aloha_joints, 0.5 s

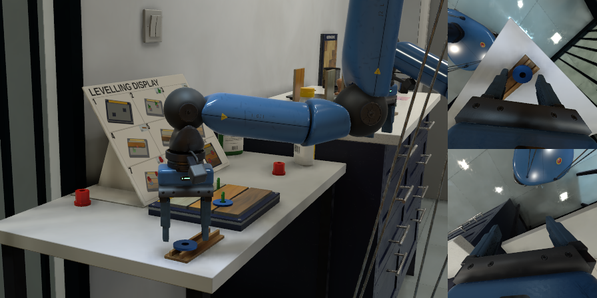R joints 5 -23 136 0 -113 -5, 279 -233 1025, 0 0 -100, 0 100 0, 94. L joints 53 -4 101 0 -98 -95, 279 482 925, 0 0 -100, 67 74 -1, 59. Torso joints 845. Base. Camera -417 1165 1290, 65 -73 -21, -74 -67 2
[0.930, -0.063, 1.763, 0.001, -1.705, -1.664, 0.62, 0.088, -0.402, 2.366, 0.000, -1.964, -0.088, 1.00, 0.845, 0.000, 0.000, 0.000]

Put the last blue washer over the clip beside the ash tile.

[0.926, -0.066, 1.721, -0.005, -1.654, -1.660, 0.58, 0.088, -0.402, 2.366, 0.000, -1.964, -0.088, 1.00, 0.845, 0.000, 0.000, 0.000]
